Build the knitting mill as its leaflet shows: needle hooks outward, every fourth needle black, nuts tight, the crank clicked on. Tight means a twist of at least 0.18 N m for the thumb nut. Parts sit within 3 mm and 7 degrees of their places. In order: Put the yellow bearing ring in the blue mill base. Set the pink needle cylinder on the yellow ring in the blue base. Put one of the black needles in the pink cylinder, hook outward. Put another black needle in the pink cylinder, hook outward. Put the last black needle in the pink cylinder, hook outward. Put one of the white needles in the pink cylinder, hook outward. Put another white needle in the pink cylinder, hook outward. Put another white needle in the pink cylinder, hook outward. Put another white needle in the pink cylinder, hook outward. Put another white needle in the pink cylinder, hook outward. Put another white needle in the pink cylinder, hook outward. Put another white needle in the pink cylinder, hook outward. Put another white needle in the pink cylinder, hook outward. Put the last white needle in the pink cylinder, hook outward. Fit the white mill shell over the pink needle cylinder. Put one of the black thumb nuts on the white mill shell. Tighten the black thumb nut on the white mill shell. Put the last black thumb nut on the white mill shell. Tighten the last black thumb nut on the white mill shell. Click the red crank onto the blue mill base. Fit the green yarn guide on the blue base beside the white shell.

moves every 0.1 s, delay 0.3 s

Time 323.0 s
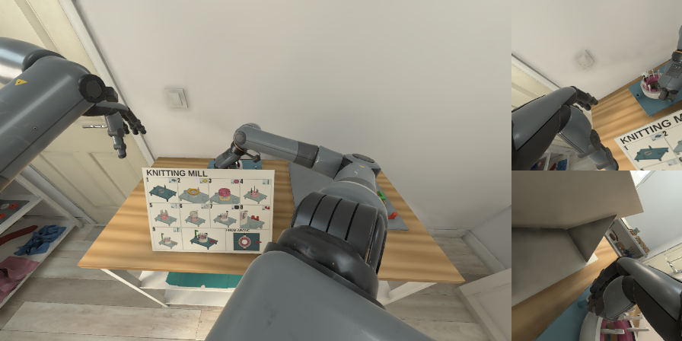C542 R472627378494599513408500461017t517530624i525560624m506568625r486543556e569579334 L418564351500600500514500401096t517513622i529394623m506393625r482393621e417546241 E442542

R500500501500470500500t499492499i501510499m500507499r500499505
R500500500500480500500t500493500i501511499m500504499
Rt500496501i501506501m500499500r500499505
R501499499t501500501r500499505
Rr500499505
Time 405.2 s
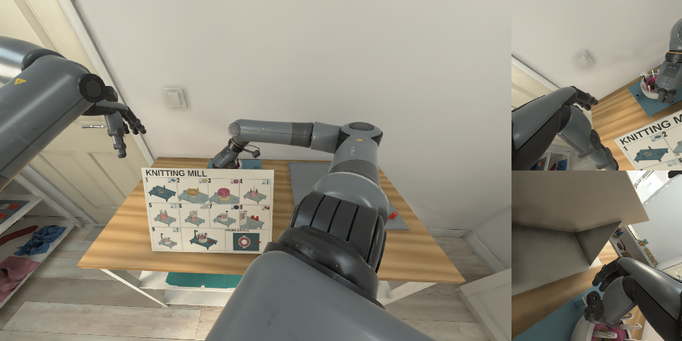C542 R469626380494599512412500452041t517518624i526576624m506576624r487540567e563561341 L418564351500600500514500401096t517513622i529394623m506393625r482393621e417546241 E442542

R501499483e506490497
R496499483t503506500e502490499
R498500483e506492497
R504499487t503510499
R511499502t501509499
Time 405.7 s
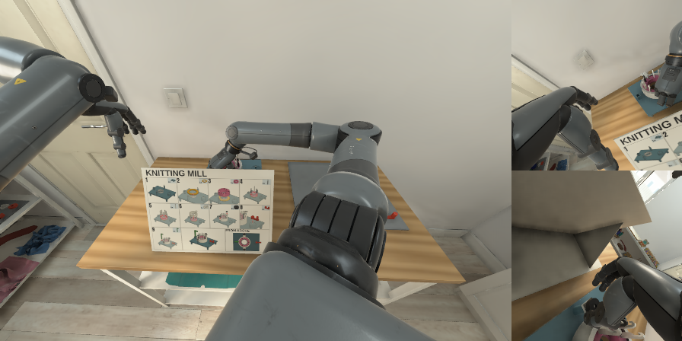C542 R468626374494599512412501452048t515511624i526576624m506576624r487540567e565558340 L418564351500600500514500401096t517513622i529394623m506393625r482393621e417546241 E442542

R514500518t500501500
R504501526t499498500
R491500526
R489499517t499498500
hold
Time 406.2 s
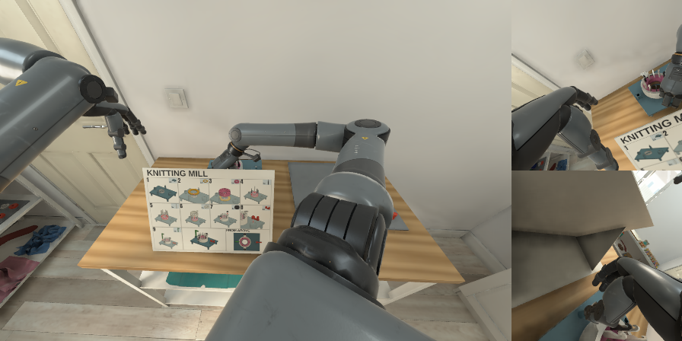C542 R472627376494599512412500452039t518520623i526576624m506576624r487540567e567559340 L418564351500600500514500401096t517513622i529394623m506393625r482393621e417546241 E442542

hold
hold
hold
hold
hold
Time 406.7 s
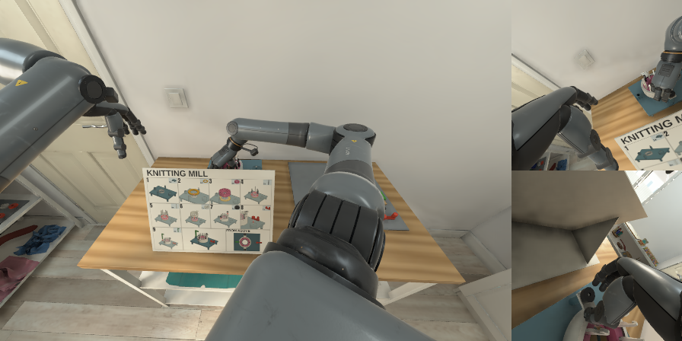C542 R469626381494599512412500452042t517518623i526576624m506576624r487540567e564561342 L418564351500600500514500401096t517513622i529394623m506393625r482393621e417546241 E442542

hold
hold
R505499495t500502500i500498500m500498500
R508499491500499501500t500505500i500496500m500496500e508490496
R507500493500490501500m500496500
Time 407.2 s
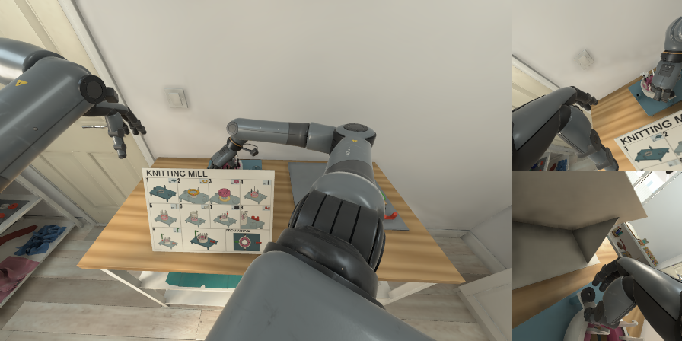C542 R469627381494599512412500452042t517518623i526576624m506576624r487540567e564561342 L418564351500600500514500401096t517513622i529394623m506393625r482393621e417546241 E442542

R503501497500479500500t500501500i500501500m500500501
R500501500500474500500t500509499i500497500m500496499r500500499
R500501500500476500500t500501500i500499500m500499500r500501500
R500500500500485500500t500505499i500497500m500496499
Rt500497501i500500501m500501501r500500501
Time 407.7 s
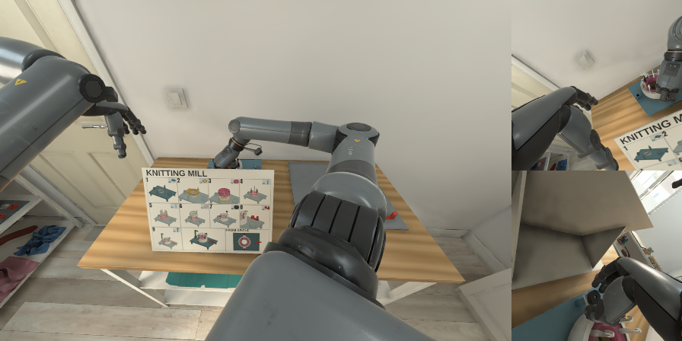C542 R471626379490599511424500435035t517522623i526574624m506573625r487540567e562564343 L418564351500600500514500401096t517513622i529394623m506393625r482393621e417546241 E442542

hold
hold
R500500500
hold
hold
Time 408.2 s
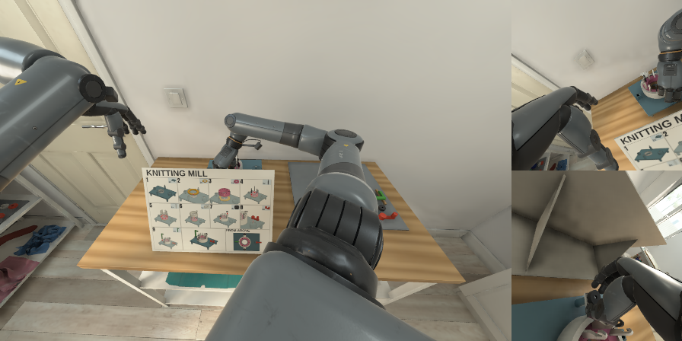C542 R471626379488599509437500422032t517523624i526572625m506571625r487540567e559566344 L418564351500600500514500401096t517513622i529394623m506393625r482393621e417546241 E442542

hold
Rt500506500i499493500m500494500
hold
Rt500506500i499493500m500494500
Rt500500499i499492499m500494499
Ri499493499m500494499
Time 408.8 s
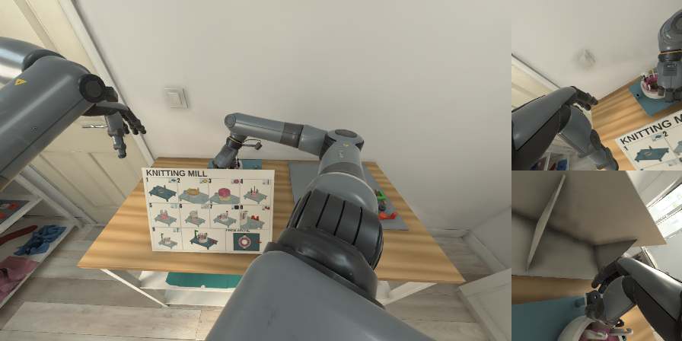C542 R471626379488599509437500423026t517525624i525568625m506568625r487540567e559566343 L418564351500600500514500401096t517513622i529394623m506393625r482393621e417546241 E442542

Rt500503499i500497499m500499499
Rt501516496i499493498m500495498r500500498
Rt503529491i499488496m500490496r500500497
Rt504535486i499483493m500486493
Rm500485493r500500497
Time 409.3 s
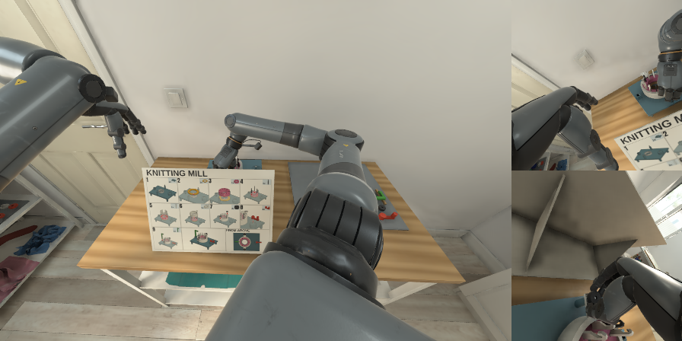C542 R471626379489599509437500423020t517526624i525562625m506563624r487540567e559566344 L418564351500600500514500401096t517513622i529394623m506393625r482393621e418546241 E442542

Ri498482493r500500497
Rr500500497
R500499499500503500500r500500497
R499499499500508500500
R499499499500511500500r500500497
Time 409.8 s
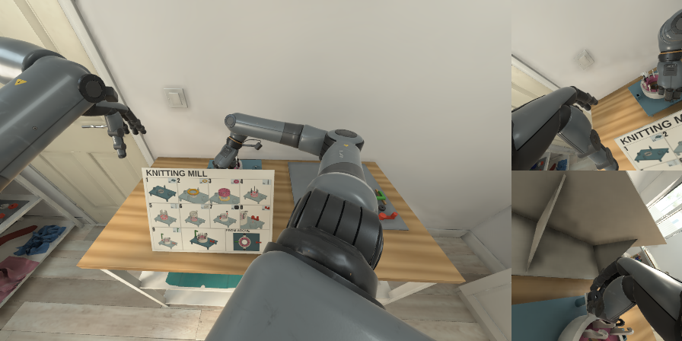C542 R472627379489599509437500423016t517530623i525562625m506563624r487540562e559566343 L418564351500600500514500401096t517513622i529394623m506393625r482393621e417546241 E442542

R499499499500512500500t504530488i499483494m500486494
R499499499500512500500t504527491i499485495m500487495r500501498e508488497
R499499499500512500500t504523492i499487495m500489495r500501498
R499499500500512500500t505524492i499487496
R499499500500512500500t505526491m500488495r500501499
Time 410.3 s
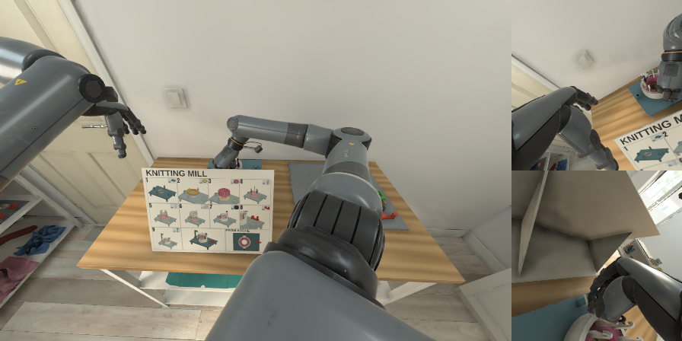C542 R471627378491599510423500436017t515529623i525562625m506563624r487541558e563563342 L418564351500600500514500401096t517513622i529394623m506393625r482393621e417546241 E442542

R499499500501513500500t505524492m500489496r500502499
R499500500501513500500
R499500500500512500500m500489495
R499500500500512501500t505526491i499486495m500488495
R499500500500513500500t506529489i499485494m500487494
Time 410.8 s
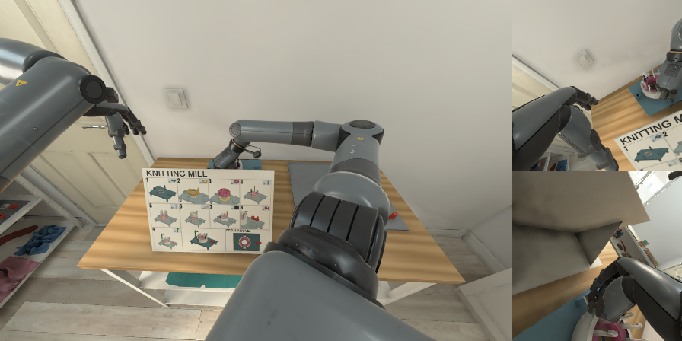C542 R471627378494599513410500456017t516529623i525562625m506563625r486543556e567557340 L418564351500600500514500401096t517513622i529394623m506393625r482393621e417546241 E442542

R499500501500513500500t507533487i499484494m500486493e502483498
R499500501500510500500t508534486i499483494m500485493
R499499501
hold
hold
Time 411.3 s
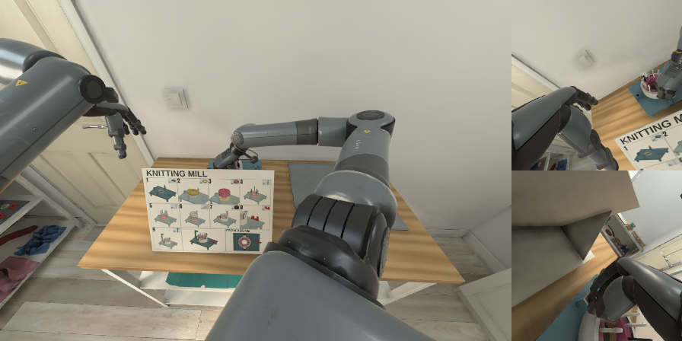C542 R471627378496599513403500476016t514529623i525561625m506562624r486543556e569551339 L418564351500600500514500401096t517513622i529394623m506393625r482393621e417546241 E442542

hold
R500500500500500500500
hold
Rt510534485
hold
hold
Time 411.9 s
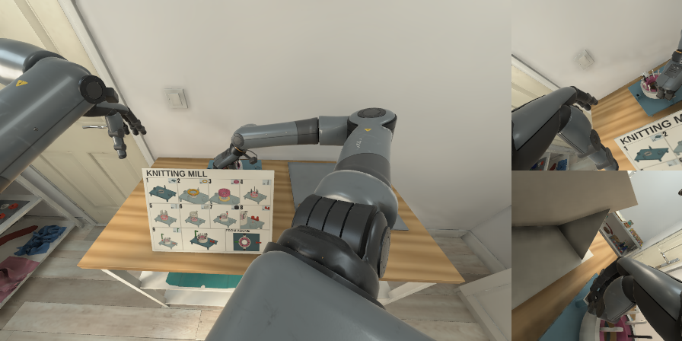C542 R471627378496599513403500477016t514529623i525561625m506562624r486543556e569551339 L418564351500600500514500401096t517513622i529394623m506393625r482393621e417546241 E442542

hold
hold
hold
R500500500501497500500t507524492i499488496m500489496
R500500501501493500500t502507499i500496499m500497499
R500500501500490500500t500499500i500501500m500501500
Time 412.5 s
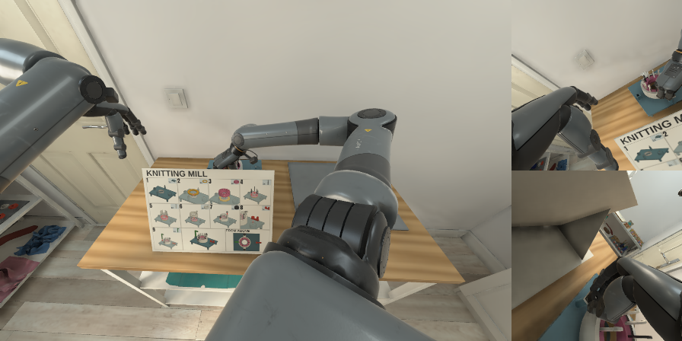C542 R471627378496599513403499476016t515529623i525561625m506562624r486543556e569551339 L418564351500600500514500401096t517513622i529394623m506393625r482393621e417546241 E442542

R500500501500486500500t499499500i500501500
R501500501501479499500t499499500i500502500m500502500
R501500501501472500500t499499500i500502500m500502500
R501500500500469500500t500495499i501507499m500506499r500499502
R501500500499470500500t501494500i501508499m500507500r500499505
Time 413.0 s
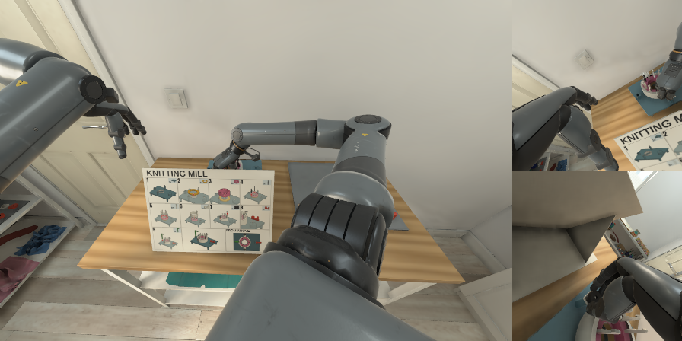C542 R471627379494599513409500458021t516526624i525564625m506564625r486543556e567558340 L418564351500600500514500401096t517513622i529394623m506393625r482393621e417546241 E442542

R500500500500481499500t501496500i501506500m500505500r500499506
Rt501499500i500502500r500499505
Ri500499500r500499505
Rt500501500r500499504
Rt500501500r500499503
